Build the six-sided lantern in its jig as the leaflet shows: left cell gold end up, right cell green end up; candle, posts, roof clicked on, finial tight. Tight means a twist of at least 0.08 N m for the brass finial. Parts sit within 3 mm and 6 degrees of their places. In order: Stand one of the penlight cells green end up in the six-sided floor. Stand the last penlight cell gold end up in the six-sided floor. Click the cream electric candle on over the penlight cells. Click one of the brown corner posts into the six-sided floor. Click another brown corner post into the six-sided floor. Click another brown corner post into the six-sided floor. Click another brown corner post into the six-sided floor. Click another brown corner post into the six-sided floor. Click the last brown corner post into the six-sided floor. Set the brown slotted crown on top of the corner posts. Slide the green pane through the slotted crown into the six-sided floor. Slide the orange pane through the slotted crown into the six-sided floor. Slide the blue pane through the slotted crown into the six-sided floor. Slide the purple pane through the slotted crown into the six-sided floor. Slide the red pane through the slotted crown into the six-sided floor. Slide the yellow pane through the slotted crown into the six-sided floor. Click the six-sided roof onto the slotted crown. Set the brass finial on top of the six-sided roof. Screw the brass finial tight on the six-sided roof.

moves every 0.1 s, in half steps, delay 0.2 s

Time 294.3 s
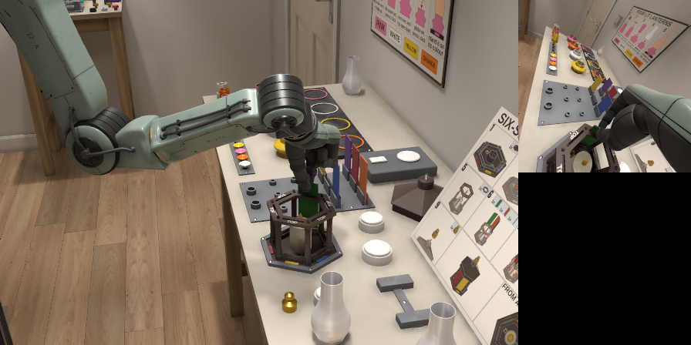C528 R522641512503600508549491587000t520546648i522564649m508554576r486552567e430610499

hold
hold
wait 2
Rt500503499i500497499
R500502500t499500500i500499500
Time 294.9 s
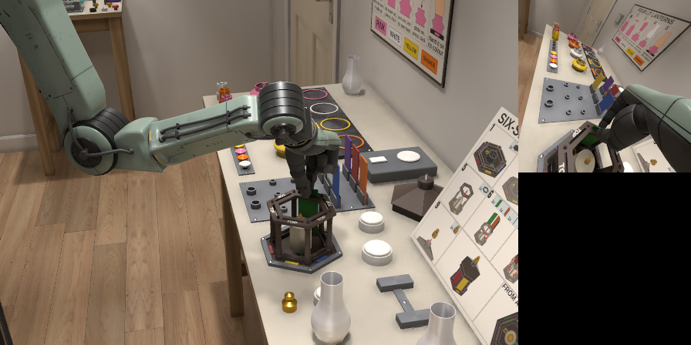C528 R522643512504600508549491587000t520546648i522564649m508554576r486552567e429611499

Rt500499500i500501500
hold
Rt501499500i500501500
Rt501498500i500501500
Rt500497500i499503500
R500496500t500497500i500502500
